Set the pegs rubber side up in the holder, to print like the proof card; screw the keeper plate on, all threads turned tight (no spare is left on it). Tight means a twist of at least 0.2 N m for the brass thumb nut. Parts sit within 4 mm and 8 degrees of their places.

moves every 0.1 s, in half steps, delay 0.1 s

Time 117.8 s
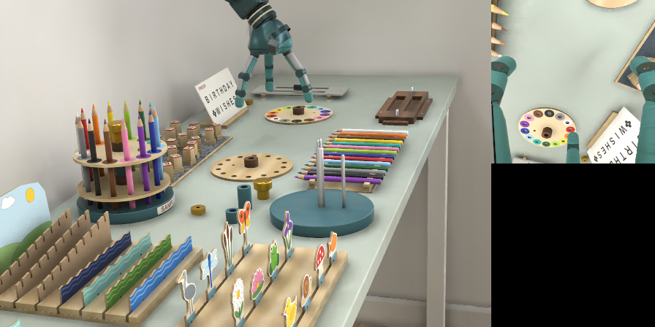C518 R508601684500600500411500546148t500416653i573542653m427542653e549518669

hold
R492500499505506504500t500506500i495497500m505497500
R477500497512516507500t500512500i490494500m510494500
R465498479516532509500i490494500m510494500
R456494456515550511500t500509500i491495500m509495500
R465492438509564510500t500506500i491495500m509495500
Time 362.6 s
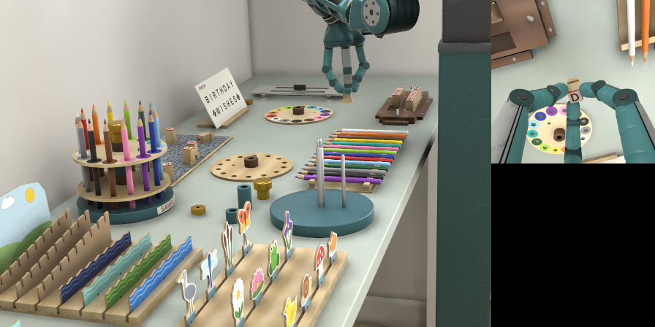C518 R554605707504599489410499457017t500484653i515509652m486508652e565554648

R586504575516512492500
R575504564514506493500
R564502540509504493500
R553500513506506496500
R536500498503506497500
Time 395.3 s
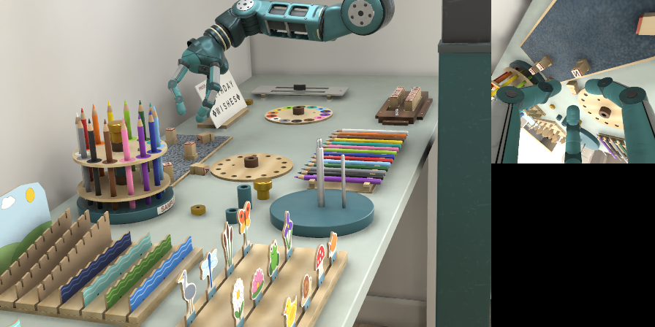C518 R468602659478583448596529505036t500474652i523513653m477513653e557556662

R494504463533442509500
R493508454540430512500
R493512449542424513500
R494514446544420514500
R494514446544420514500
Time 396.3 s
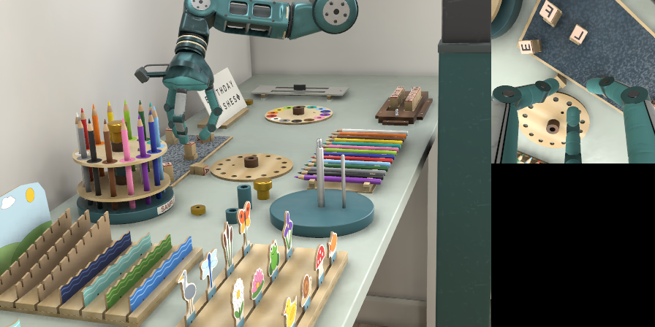C518 R465608638492600500521502598041t500471652i525514653m475514653e540554661

R498508488512478503500
R500506494
hold
R500500500
R500500500500500500500
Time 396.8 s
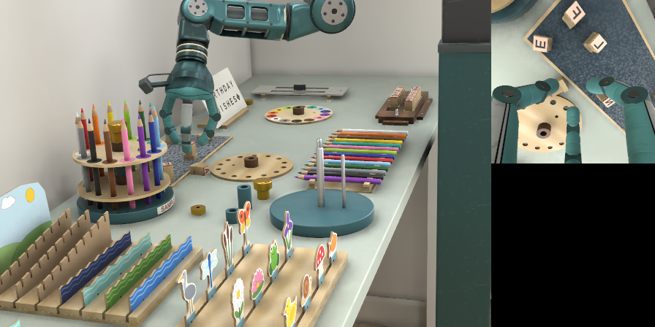C518 R465610635488599507504493600041t500471652i525514653m475514653e538554659

R500504500
R502520501500502500500
R502540501499504502500
R503546499
R503540499
R500528500500500500500
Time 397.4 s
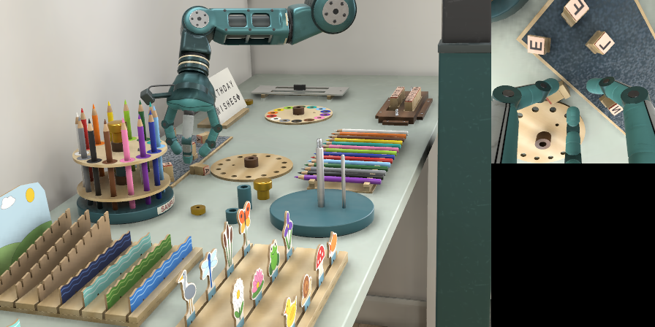C518 R465617635488599507506493600041t500471652i525514653m475514653e538554659

R500518500
R500510500
R500506500
hold
hold
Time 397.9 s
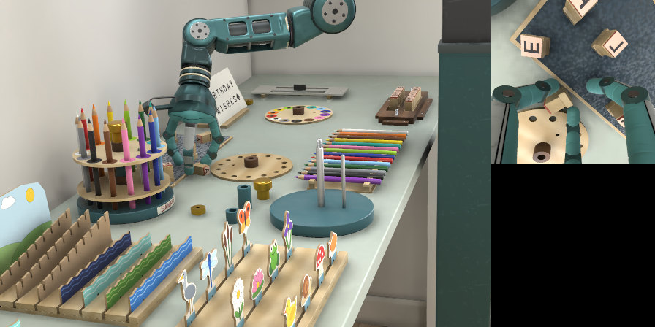C518 R466622635488599507506493600041t500471652i525514653m475514653e538554659

hold
Rt500505500i495497500m505497500
hold
Ri495497500m505497500
Rt500505500i495497500m505497500
Rt500505500i495497500m505497500
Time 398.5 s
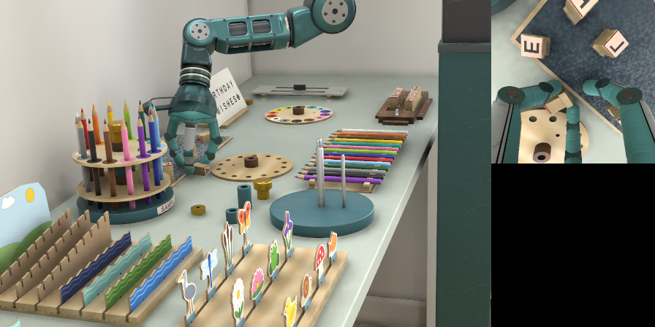C518 R466622635488599507506493600031t500475653i520512653m480511653e538554659

Rt500506500i495497500m505497500
Rt500501499i495497499m501499499
Ri495497499
Ri495497500
hold
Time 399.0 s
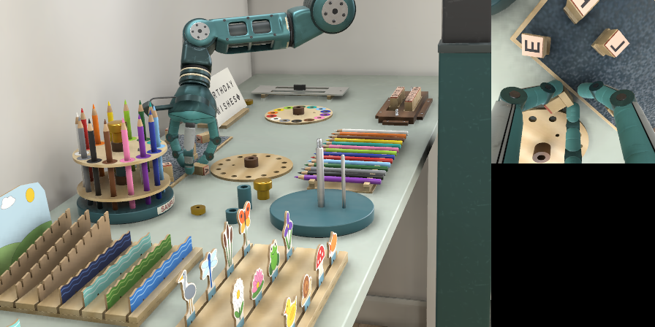C518 R466622635488599507506493600024t500476653i514508652m482510653e538554659

Ri496498500
Ri495497500
Ri495497500
Ri495497500
Rt500502499i498499498m503498499
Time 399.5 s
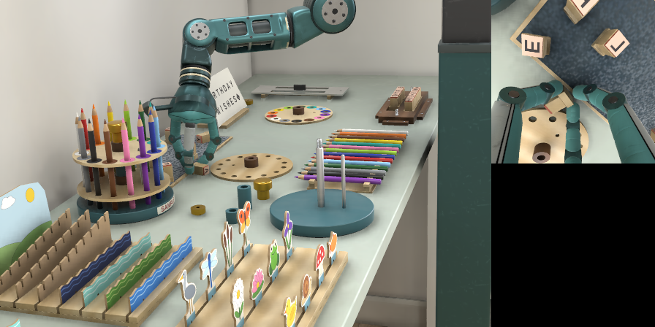C518 R466622635488599507506493600019t500476652i507504653m482510653e538554659

Rt500505498i495497496m507496497
Rt500509497i492495494m511494495
Rt500509497i492496495m511494495
hold
Rt500507497i497498498m509495496
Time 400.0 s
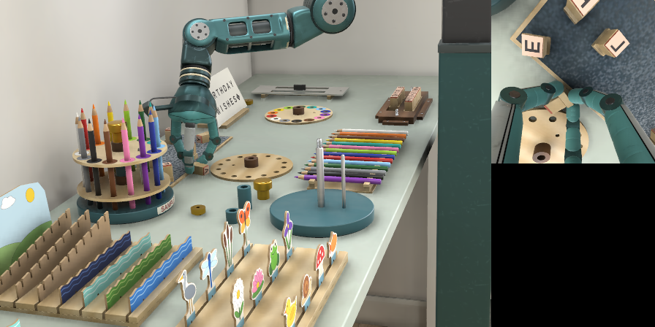C518 R466622635488599507506493600012t500477652i502501649m484509652e538554659

Rt500506498i499499499m507496497
hold
hold
R500496500
R500490500
R500482500
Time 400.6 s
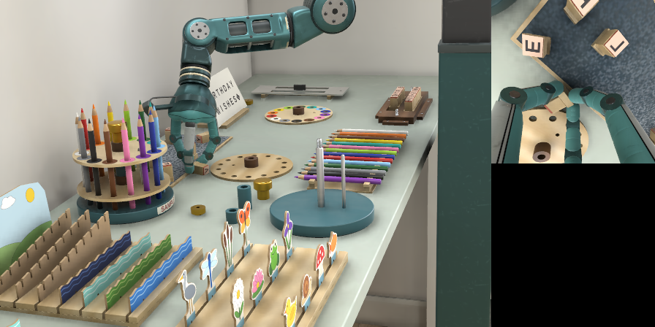C518 R466621635488599507506493600013t500477652i502501650m484509652e538554659

R500478500
R500484500
hold
hold
hold
R500486500
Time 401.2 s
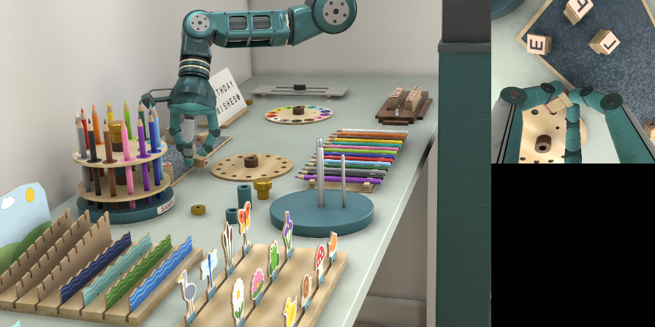C518 R466618635488599507506493600013t500477652i502501650m484509652e539554659

R500472500
R500458500
R499454502502498501500
R491468507504492506500
R484486513509482515500m506495497
